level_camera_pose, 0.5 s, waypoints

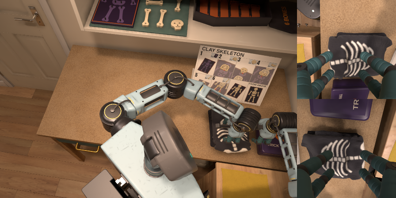R 498 960 338, 0 99 14, -5 14 -99, 45, tips 19 -30 131, 19 31 131, -19 31 131, -19 -31 131. L 368 961 343, 1 99 14, 5 -14 99, 44, tips 18 30 131, 19 -30 131, -19 -30 131, -19 30 131. Base. Camera 1164, 0 88 47, 100 0 0
R625740335500599514495514401045t500500500i500500500m500500500r500500500 L592740336501599514505486599044t500500500i500500500m500500500r500500500 B500500500

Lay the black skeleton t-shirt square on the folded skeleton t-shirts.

R625738336500599513495513401046m500501500 L592738337501599513505487599045t500501500m500501500
